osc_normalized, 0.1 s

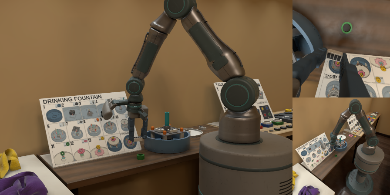R 484 144 76, 17 -7 -98, 37 93 0, 41. Base. Camera -619 1073 470, 73 -67 -14, -68 -74 -1

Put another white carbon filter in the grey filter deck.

[0.048, -0.096, 0.078, 0.001, -0.001, 0.033, 0.15, 0.000, 0.000, 0.000]
